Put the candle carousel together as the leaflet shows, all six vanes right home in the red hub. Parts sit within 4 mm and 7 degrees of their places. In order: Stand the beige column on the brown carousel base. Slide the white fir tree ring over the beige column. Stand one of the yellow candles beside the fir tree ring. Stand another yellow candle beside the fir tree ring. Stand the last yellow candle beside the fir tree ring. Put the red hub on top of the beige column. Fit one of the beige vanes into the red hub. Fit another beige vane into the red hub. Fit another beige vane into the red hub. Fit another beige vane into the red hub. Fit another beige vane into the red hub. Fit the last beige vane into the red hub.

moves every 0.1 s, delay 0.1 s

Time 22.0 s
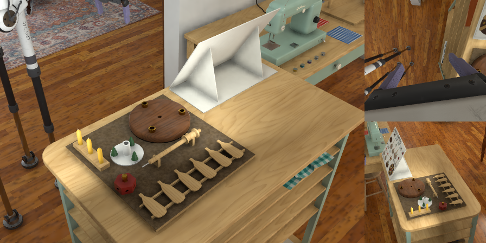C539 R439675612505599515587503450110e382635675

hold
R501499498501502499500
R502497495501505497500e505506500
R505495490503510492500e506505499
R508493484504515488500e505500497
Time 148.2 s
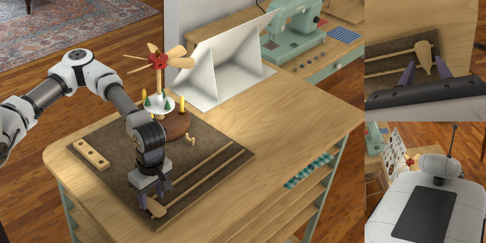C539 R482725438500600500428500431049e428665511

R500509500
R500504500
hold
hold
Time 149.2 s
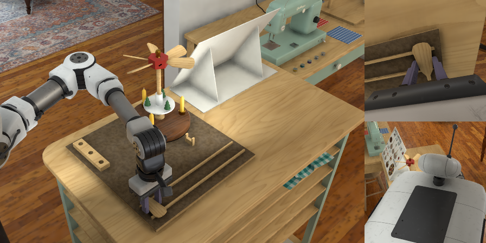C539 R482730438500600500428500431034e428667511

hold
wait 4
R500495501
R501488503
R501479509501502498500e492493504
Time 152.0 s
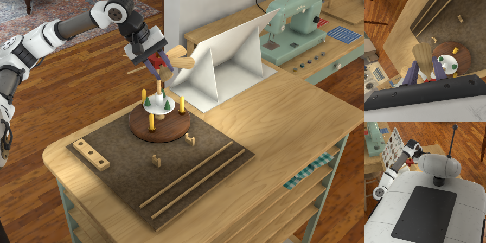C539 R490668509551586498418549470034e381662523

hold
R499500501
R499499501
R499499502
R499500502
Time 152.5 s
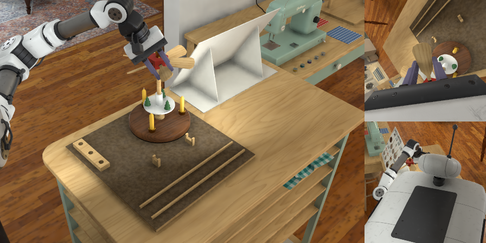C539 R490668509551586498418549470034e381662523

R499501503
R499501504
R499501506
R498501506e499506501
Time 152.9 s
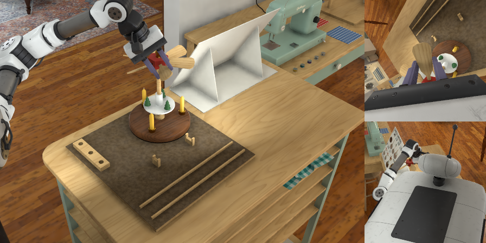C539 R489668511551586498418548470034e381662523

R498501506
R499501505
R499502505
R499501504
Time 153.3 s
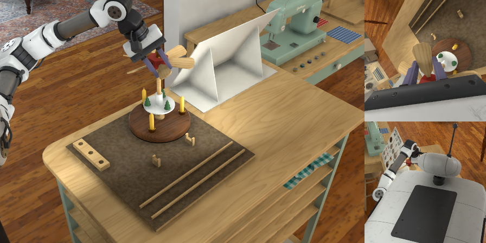C539 R489669513551586498418548470034e380664523

hold
R500500501
hold
hold
R500502499504500501500
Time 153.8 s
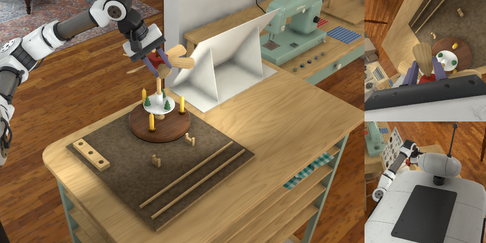C539 R489669514551586498418548470034e380664523

R501504499507500501500
R501504499508500502500
R500504499508500502500
R500503499505500501500
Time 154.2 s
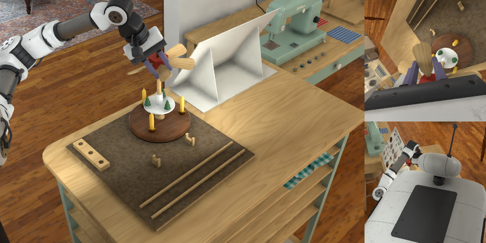C539 R489670514549587507417549475034e380662523

R500501500
hold
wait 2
R500500500500501500512
hold
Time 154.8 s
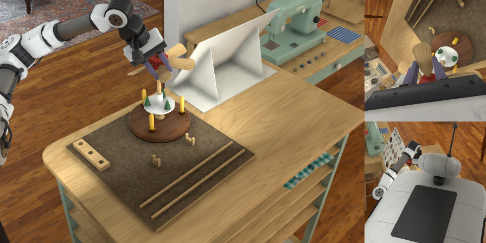C539 R489671514549587509417550476034e380661523

R500500500500500500500
hold
hold
hold
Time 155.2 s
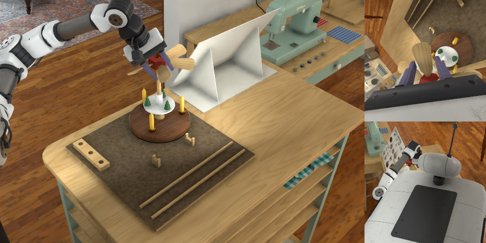C539 R489671514549587509416550477046e380661523

hold
hold
hold
R498497500
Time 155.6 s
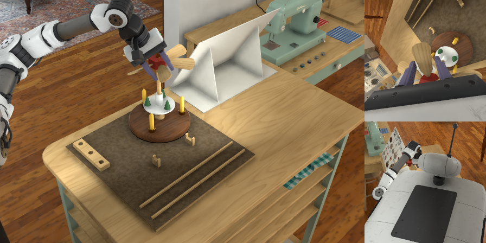C539 R489671514549587509416550477046e380661523

R495491499
R489481499
R483472499500500500540
R476463500500500500540
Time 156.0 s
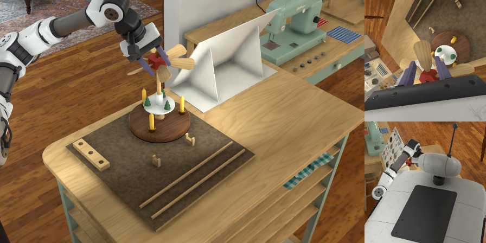C539 R485665513549587509417550477046e379659523

R472458501500500500540
R470460506500500500540
R471467513500500500540
R476479519500500500531
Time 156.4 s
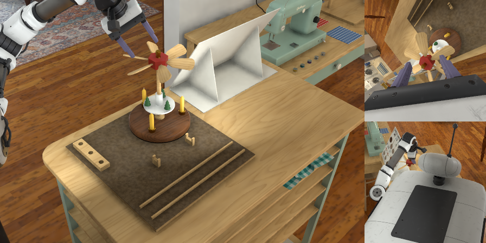C539 R473648515550586509417550477076e372652521

R482490522
R488498519
R494502514
R498503508500500501500
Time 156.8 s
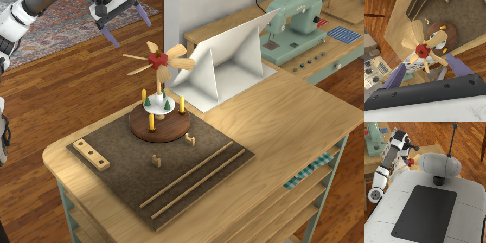C539 R466644523550586509417550477099e367651520

hold
hold
hold
hold
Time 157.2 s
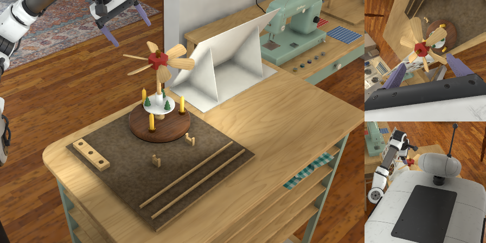C539 R466645525549587509416550477099e367651520

hold
hold
hold
hold
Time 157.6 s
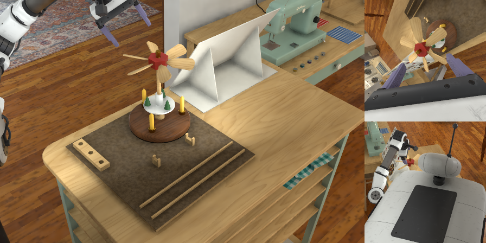C539 R466645525549587509416550477099e367651520

hold
hold
hold
hold
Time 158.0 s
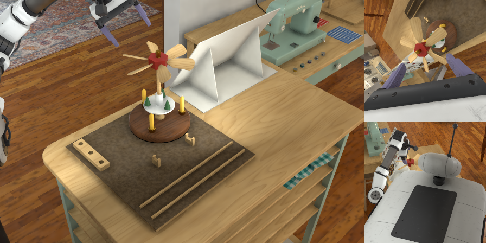C539 R466645524549587509416550477099e367651520

done
